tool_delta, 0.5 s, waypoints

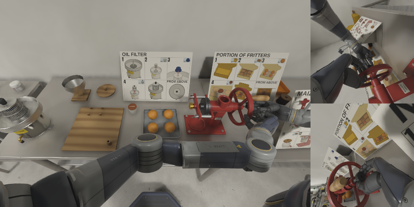R 448 487 389, -99 9 11, 13 50 86, 26, tips 14 26 124, 23 67 125, 6 66 125, -10 43 56, -22 42 51. L 389 454 308, 1 38 92, -100 0 1, 12, tips 15 -34 123, 23 -61 125, 6 -61 125, -10 -41 57, -21 -41 52. Base. Head 0 50. Camera 1477, 0 77 64, 100 0 0

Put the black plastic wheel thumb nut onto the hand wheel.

R500499499500500500485t502522493i498486496m500492497r500500500l500500500 L480500500500524500489t503470487i498517493m500514493r500500500l500500500 B500500500 E501500
